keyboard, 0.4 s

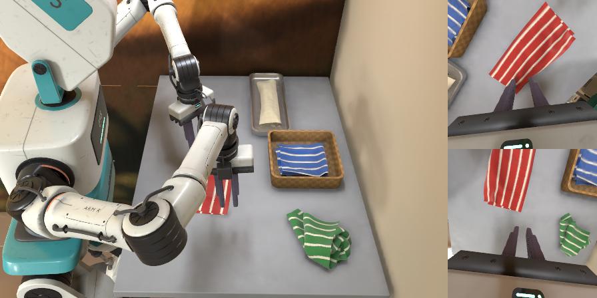R 13 829 696, 8 100 0, 100 -8 0, 21. L -73 870 948, 9 100 -2, -71 5 -70, 36. Base. Camera 938, 0 68 73, 100 0 0

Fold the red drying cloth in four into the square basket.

R> d42 r7 s12 j1 z3 L> d12 f7 s21 k1 q15 j2 z3
